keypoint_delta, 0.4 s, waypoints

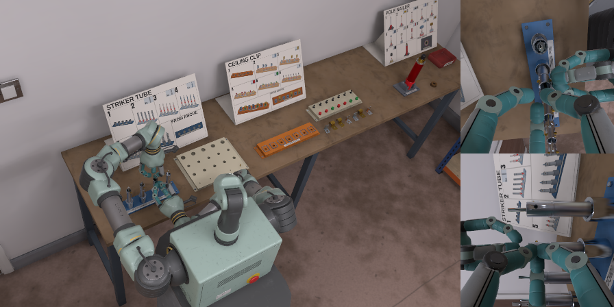R -97 1579 1078, -52 0 85, -43 86 -26, 0, tips 0 -6 147, 6 3 147, -5 3 146. L -124 1540 1105, 0 100 0, 81 0 -59, 10, tips 0 13 147, 11 -6 146, -11 -6 147. Base. Camera 1687, 9 78 62, 99 -11 0

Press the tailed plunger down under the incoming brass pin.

R501500500t500504497i494497495m506496495 L500484500504501498497501504t500501500i500500500m500500500 B500500500
